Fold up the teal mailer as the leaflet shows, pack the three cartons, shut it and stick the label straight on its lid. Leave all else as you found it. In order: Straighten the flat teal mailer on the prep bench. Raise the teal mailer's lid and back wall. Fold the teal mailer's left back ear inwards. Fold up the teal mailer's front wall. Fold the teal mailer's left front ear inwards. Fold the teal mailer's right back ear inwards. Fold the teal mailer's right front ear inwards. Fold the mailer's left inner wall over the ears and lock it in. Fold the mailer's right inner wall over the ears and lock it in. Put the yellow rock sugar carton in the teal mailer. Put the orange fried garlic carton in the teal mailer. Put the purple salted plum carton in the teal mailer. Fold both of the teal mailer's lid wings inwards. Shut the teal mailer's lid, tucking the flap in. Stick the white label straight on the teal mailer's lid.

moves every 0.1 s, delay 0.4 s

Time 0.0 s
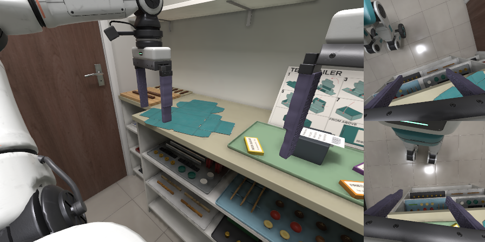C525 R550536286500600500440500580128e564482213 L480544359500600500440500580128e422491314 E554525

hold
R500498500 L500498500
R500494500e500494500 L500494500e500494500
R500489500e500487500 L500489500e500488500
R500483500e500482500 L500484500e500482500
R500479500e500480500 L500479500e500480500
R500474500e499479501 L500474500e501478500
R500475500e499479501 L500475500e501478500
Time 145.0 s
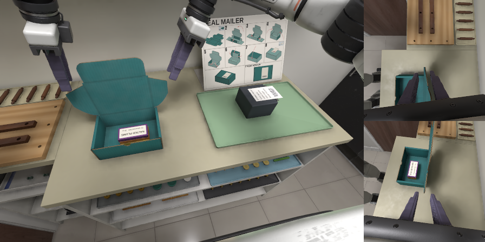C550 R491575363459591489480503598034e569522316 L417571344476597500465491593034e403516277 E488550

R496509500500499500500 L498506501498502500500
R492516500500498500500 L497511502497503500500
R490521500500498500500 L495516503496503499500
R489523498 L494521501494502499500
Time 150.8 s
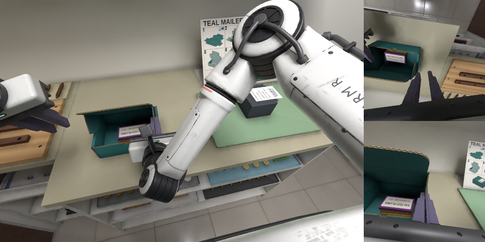C550 R477603339481537591598502520001e533526312 L422576316490592539421516441036e373523244 E488550

L549515511486459491500e541498542
R500501500 L544518505489466493500
L527520495494480496500
L510521488
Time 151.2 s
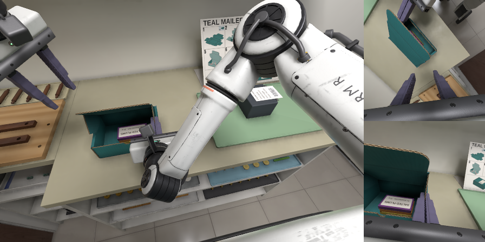C550 R477603339479538590597500522001e533525311 L431567328494599515481514403053e389516265 E488550

L503523489
L501527493503500500489
L499529501507500501500
L497528508512500502465
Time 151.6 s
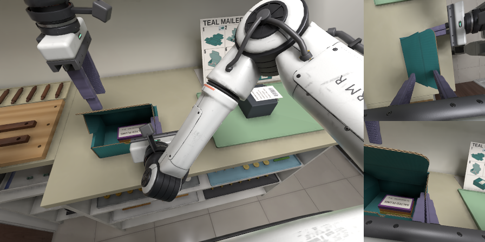C550 R477603339479537591597500522001e533525311 L446575328499600499523499403053e396519273 E488550

L496522516516500503500
L496522516515501504500
L496520512509501502500
hold
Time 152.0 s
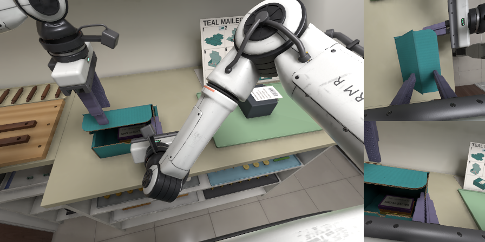C550 R478603339480537591598500522001e533526311 L446585327498600506523506403040e392523271 E488550

hold
R496498497497497502500
hold
hold
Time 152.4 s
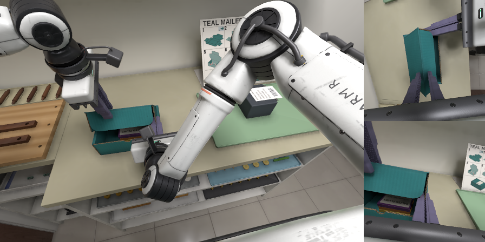C550 R478604340482535592598498520001e532527312 L446586332495597524521525405021e390524269 E488550

hold
L498511499
hold
R498498499498498501514 L498510499498499500497
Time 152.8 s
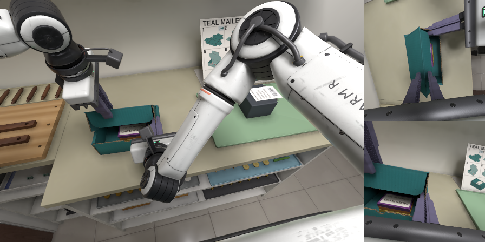C550 R478603339481535592598498521001e532527311 L446588332495597525521525406020e390524269 E488550

L498510499498500500496
L498510499499500500508
hold
hold
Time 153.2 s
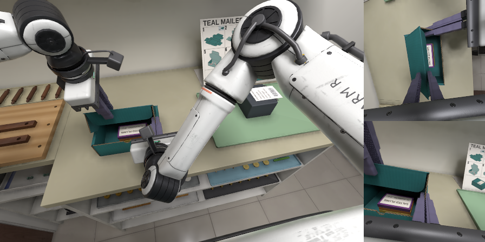C550 R478603339481536591598498521001e532526311 L445588332495597525521526406020e390524269 E488550

hold
hold
hold
R500500500 L500500500500500500500
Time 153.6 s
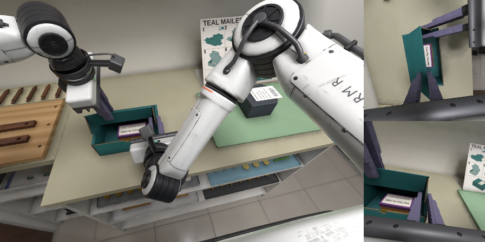C550 R478603339479537591597499523015e533525311 L445590332494597524522525406019e390525269 E488550

hold
hold
hold
hold
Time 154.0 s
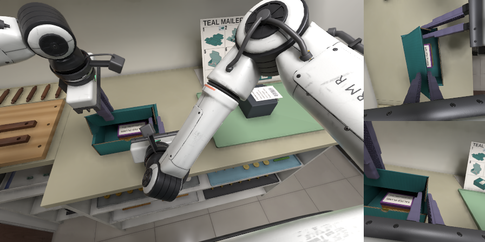C550 R478603339479537590597500523015e533525311 L445590332494597524523525406019e390525269 E488550

R499501500 L498503501
R499501499 L498505501499501500500
R500499496
R502496491 L499504500500501500500
R504492483 L500502499502500500500
R508491478 L501500498503500500500
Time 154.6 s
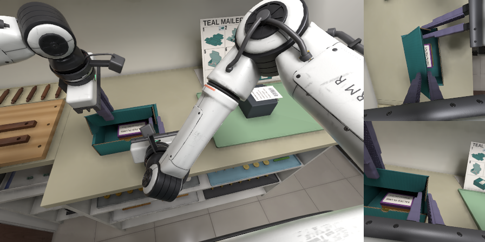C550 R477603339479537590597500523015e533525311 L445590332494597524522525406019e390525269 E488550

R521490483 L501498497503501500500
R535491491e516489504 L501497497504501500500
R539492498 L502499497505500501500
R535494501 L502501496506500501500
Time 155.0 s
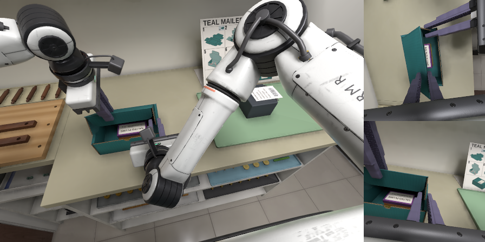C550 R479601333479537590597500523015e533525311 L445590332494596526521527406019e390526268 E488550

R522497502 L501505495508500501500
R509499501 L501507494508500501500
L500506496505500501500
hold
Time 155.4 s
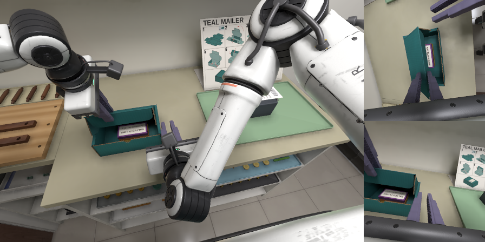C550 R493597330478537590597500523015e542520313 L446589331493594533520533408019e387525266 E488550

R500500500 L500501500
hold
R502501501497501500510 L500502500
R514501507485502500500 L501506498505501501500e497515498
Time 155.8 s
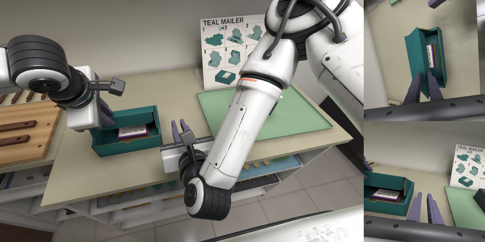C550 R497596330479537590597500523015e543519314 L446591329492590542520543412019e386527265 E488550

R526501513473504499500e574457495 L501511495510501502500e495545495
R532500513467505500500e589455483 L501513494512500503500e496563492
R533499512465505501500e588467474 L500514494513499503500e500561489
R533497511466505502500e583492473 L500514495511499502511e502549488
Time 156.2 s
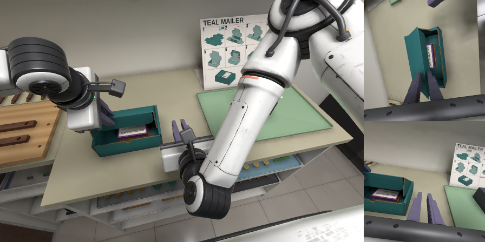C550 R500596331481546587598501521015e551515314 L447592328492589545519545413019e385529264 E488550

R539494513470506504500e577515473 L500512495501500500500e505530492
R547492516476508507500e567521471 L500511495490500499500
R552490518486509509500e560527467 L501509495481500497500
R554489519496510511500e559532459 L501506495476499496500
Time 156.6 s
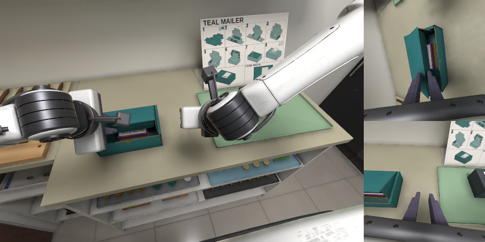C550 R514596337487582555599510510025e588503305 L447598326488579560517561423019e385554260 E488550

R555491521505511516500 L501506495474500495500
R552492521512510521500 L501507496474500495500
R545494518516508525500 L501508496479500496500
R540495516519506527500 L502510497484500496500
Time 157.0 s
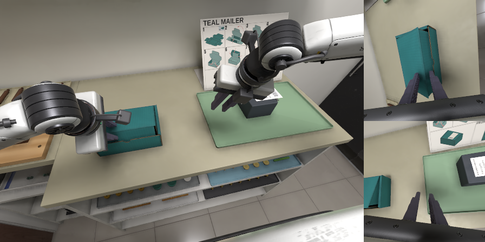C550 R536591345480591537597524493025e617514290 L447601323492592539520540410030e388555263 E488550

R535496513518505524500 L501510498488500497500
R528497510514504517500 L500508499492500499500
R521497508510503513500 L499507500496500500500
R519498507508502512500 L499507500498500500500
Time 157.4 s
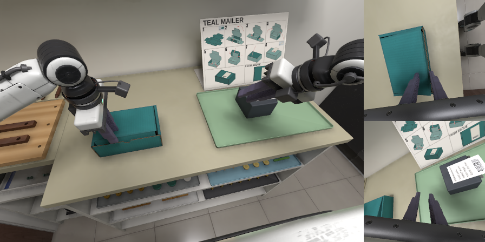C550 R556588354455567559580560492025e636536259 L448604322499600507521507403030e393554269 E488550

R521498507508502512500 L499506499498500499500
R522498508508503512500 L500506499497500499500
R520499508506502511500e495528487
R518501507503501509500 L500504500
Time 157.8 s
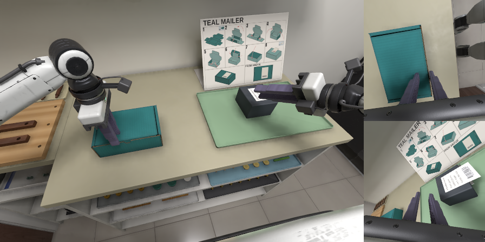C550 R566587358445545570563578500025e638543245 L448607321500600498521498402030e395555271 E488550

R518502507501500508500e496516497 L500504500499500500500
R518501507500500509500e500501503
R518502507500501509500e504485507
R519503508500501509500e505478514 L500505500499500500500
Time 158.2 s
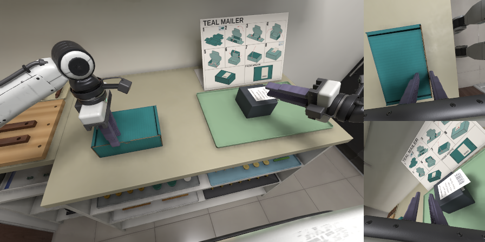C550 R576587361441529576549587505025e636555239 L448608321501600496521496402030e396555271 E488550

R524504510499500509500e505471520
R528506512498500510500e503470528
R528507513497500511500e499473533
R528513512496500511500
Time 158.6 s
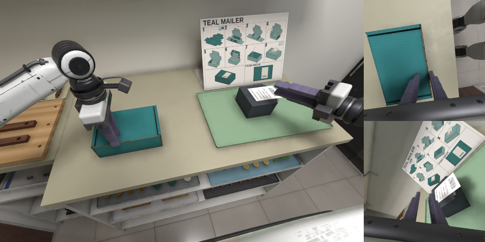C550 R584588364438521576537593505025e637551243 L448608321501600496521496402030e396555271 E488550

R527523512497500510500
R524531511497501509500
R518528509498501507500
R512522506499501505500e486515525
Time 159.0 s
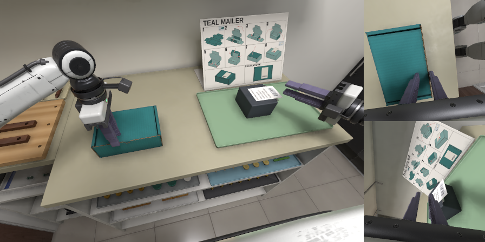C550 R596592369435514574522598500025e637538258 L448608321501600496521496402030e396555271 E488550

R506512503e494511509
Re499503502
R501500501
hold
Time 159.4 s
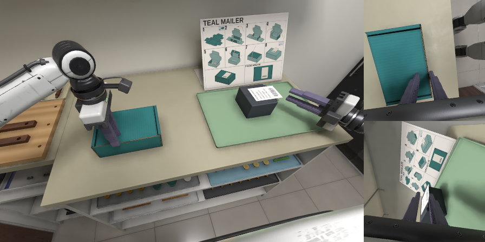C550 R605603372433509574511599498025e629541277 L448608321501600496521496402030e396555271 E488550

L500503500499500500470
L498497499
L496488499
L488478498501500498500e486482494
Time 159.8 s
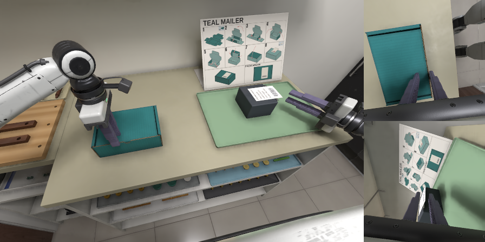C550 R605604373434509574511599497025e629541278 L448608321501600496521496402030e396555271 E488550

L479476497502500495500e476479485
L464487495504499490500e465491467
L452500495505499487500
L453511494505499488500
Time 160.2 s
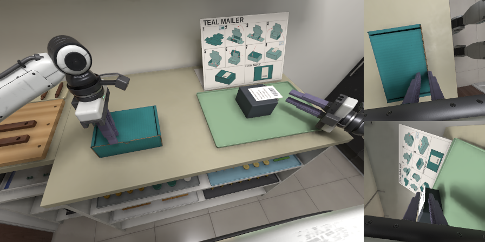C550 R605604373434509575511599497025e629541277 L445603321502600496521495402000e393551270 E488550

L464518495505499490500
L483531498503500494500
L499540500
L513532499500498500500
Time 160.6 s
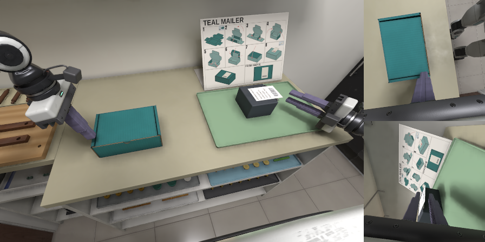C550 R605604373434509575511599497025e629541278 L427602318518598503522498402000e379551252 E488550

L522517496500496500500
L528506494500496501500
L531502494500495501500
L532501494500494500500
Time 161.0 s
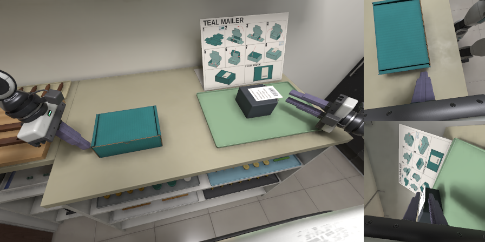C550 R605604373434509575511599497025e629541277 L425616317524597505523500403000e377556246 E488550

L532500494500494499500
L532500496500495500500
L532500497500495500500
L532500498500494500500
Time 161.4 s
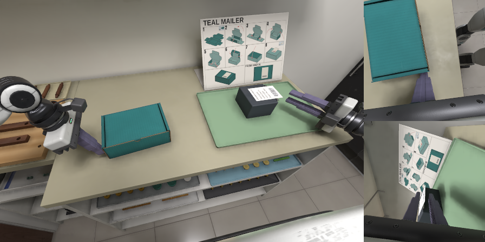C550 R605604373434509575511599497025e629541277 L438618315523597507531500405000e379559249 E488550

L532500499500494500500
L531500501500494499500
L528499502500495499500
L521500501500497500500e518517509
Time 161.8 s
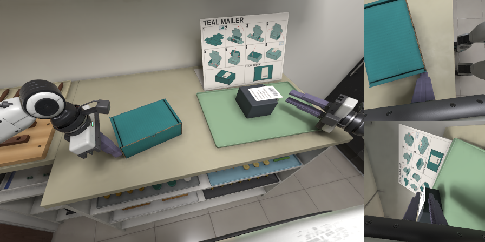C550 R605604373434509575511599497025e629541277 L452617314522597509539500408000e384562255 E488550

L513500501500498500500e519527501
Le512520498
hold
hold
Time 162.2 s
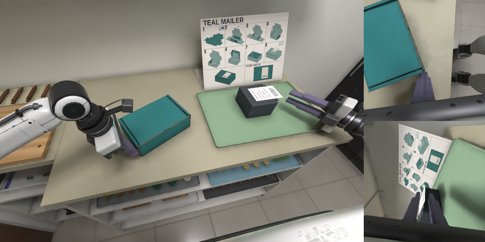C550 R605604373434509575511599497025e629541277 L464617314521597511545500411000e392567261 E488550

L500500500
R499500501 L500499499
R496501504 L495492496
R492501509e498504502 L488484494501502500530
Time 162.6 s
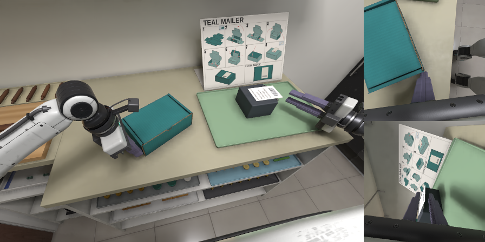C550 R605604373434509575511599497025e629541277 L465617314522597511546500411000e395572261 E488550

R488501514e497507504 L480479501502513502500
R486502516 L473478510504526505500
R486502517 L468479519506535506500
R488502515e495505506 L466480524507540507500
R491501510e498507502 L466480526507542508500
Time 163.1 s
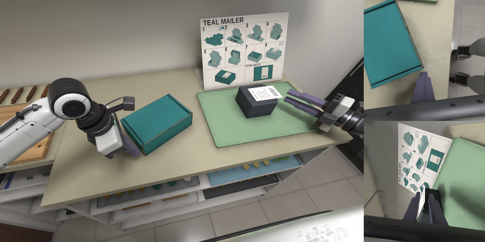C550 R603604375434509575511599497025e628543279 L462613313522597511543501410000e391569259 E488550

R496501505 L466481526507542508500
R499500502 L467482525508541507500
L470483523507537507500
L478487518505528505500
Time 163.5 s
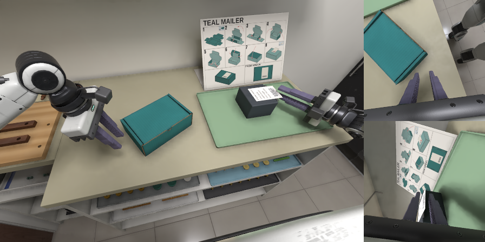C550 R597605382434509574511599497025e626545282 L448603321518598509489512401030e388559262 E488550

R500500500500500500474 L487492511503518503500
L493497505502508502500
hold
hold
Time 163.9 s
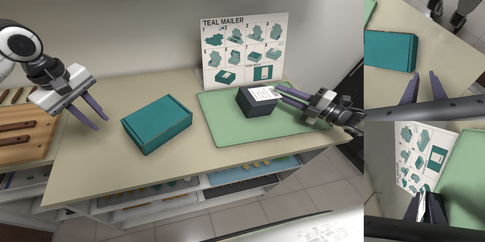C550 R596605383434509575511599497025e626546282 L434596332513599510436516425030e388552264 E488550

hold
hold
hold
hold
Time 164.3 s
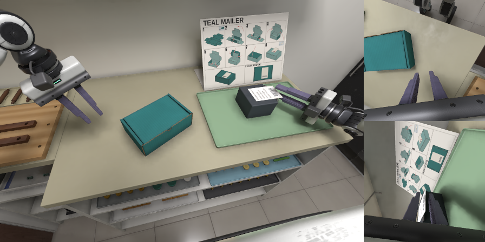C550 R596605383434509575511599497013e626546282 L431594334512599511428517433030e388551264 E488550

hold
hold
R500502500
R500503500
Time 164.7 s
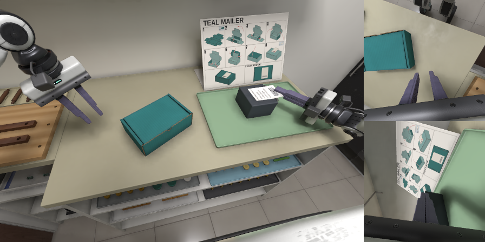C550 R596605383434508575511599498000e626546282 L431594334512599511428516433030e388551264 E488550

hold
hold
hold
Re503503494
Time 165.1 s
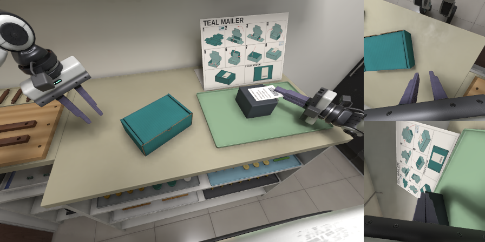C550 R596605383434508575511599498000e625546282 L431594334512599511428517433030e388551264 E488550

hold
Re503505493
Re504507490
Re503507492
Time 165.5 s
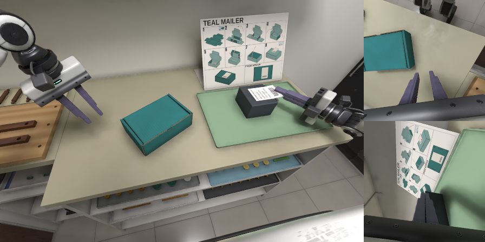C550 R596605383434508575510599498000e626547281 L431594334512599511428517433030e388551264 E488550

Re503508491
hold
Re502506493
hold
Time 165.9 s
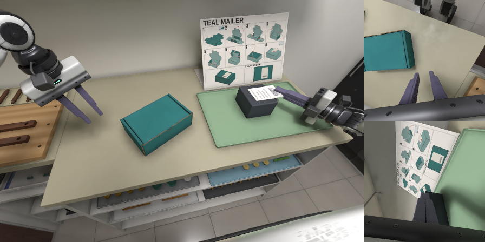C550 R596605383434508575510599498000e627550278 L431594334512599511428517433030e388551264 E488550

Re501507494
Re501509492
Re501508492
Re501507493
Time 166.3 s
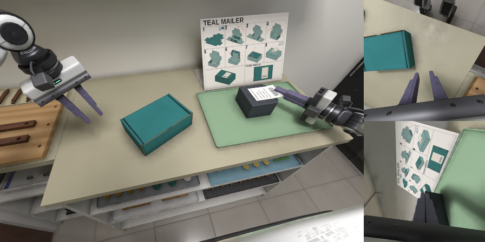C550 R596605383434508575510599498000e628552276 L431594334512599511428517433030e388551264 E488550

Re500508493
Re500508493
Re500508494
Re499509494
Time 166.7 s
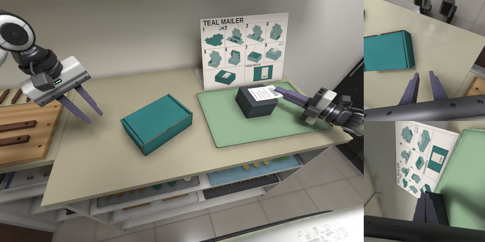C550 R596605383434509575510599498000e628556272 L431594334512599511428517433030e388551264 E488550

Re498511493
Re498511493
Re498511494
Re497512494
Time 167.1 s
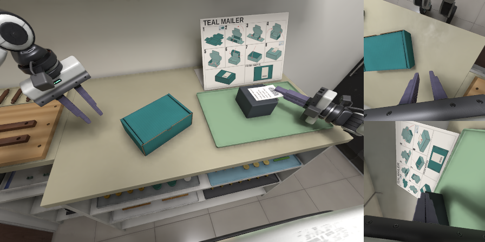C550 R596605383434509575510599498000e628560270 L431594334512599511428517433030e388551264 E488550

Re497512494
Re496512494
Re496512495
Re495512496
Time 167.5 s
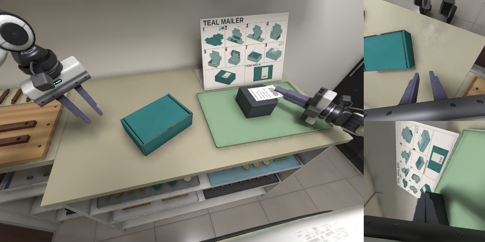C550 R596605383434508575510599498000e627565267 L431594334512599511428517433030e388551264 E488550

R503501500e495510497
R509497501e498503500
R515487502
R516471503
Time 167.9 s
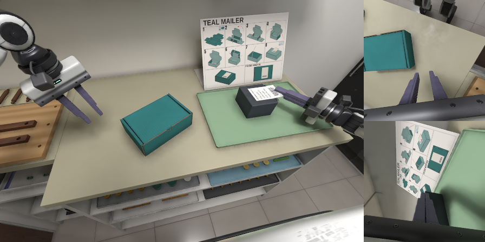C550 R596605383434508575510599498000e625571265 L431594334512599511428517433030e388551264 E488550

R509462502499501500500
R496461498499504499500 L500500500
R483468494500506499500
R472478492500507499500
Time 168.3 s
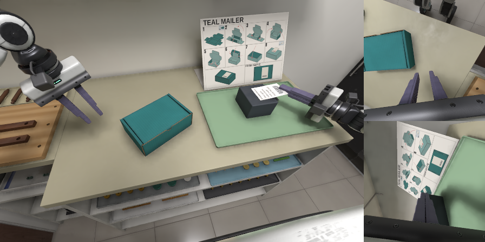C550 R602599384434509575511599497000e626569265 L431594333512599511428516433030e387551264 E488550

R467485491500508498500e508491476
R462487489499509498500
R455486486499512498500
R448486484500513498500
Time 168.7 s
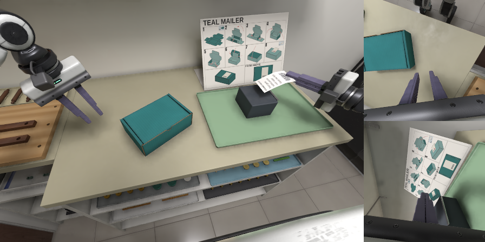C550 R596585382441511580512599495000e634557256 L432594334512599511428516433030e388551264 E488550

R445489482500514498500
R445494483499514497500
R448498483499514497500e480538520
R450501483499514498500e464560522
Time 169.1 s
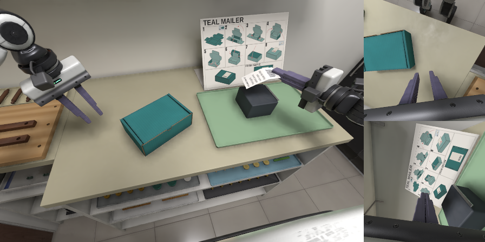C550 R576579376456514589515599492000e635557248 L432594334512599511428516433030e388551264 E488550

R447504483499513497500e445571526
R444506482499514497500
R443507482499514497500
R444509481498514497500
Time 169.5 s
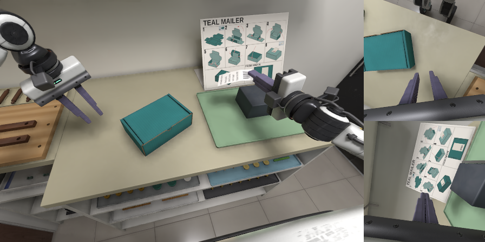C550 R553578368477516596516598487000e625575255 L431594334512599511428516433030e388551264 E488550

R445512481498514498500
R444514480499514498500
R444515480499514497500
R445515480499514497500
